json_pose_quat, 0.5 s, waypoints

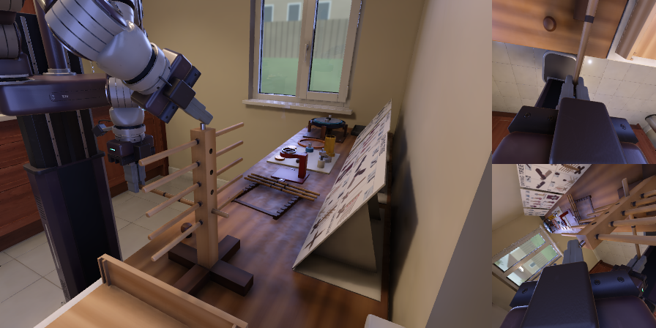R 595 -78 370, 4 80 -59, -28 -56 -78, 0. L 378 -84 170, -1 -1 -100, 5 -100 0, 9. Base. Camera 921 -453 469, -49 79 -37, 85 53 2
{"right": {"position": [0.595, -0.078, 0.370], "rotation": [0.448, -0.883, 0.134, 0.047], "gripper": 0.000}, "left": {"position": [0.378, -0.084, 0.170], "rotation": [0.003, 1.000, 0.026, -0.006], "gripper": 0.009}, "base": [0.000, 0.000, 0.000]}

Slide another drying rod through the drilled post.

{"right": {"position": [0.594, -0.077, 0.364], "rotation": [0.443, -0.885, 0.136, 0.050]}, "left": {"position": [0.444, -0.080, 0.169], "rotation": [0.003, 1.000, 0.028, -0.003], "gripper": 0.000}}
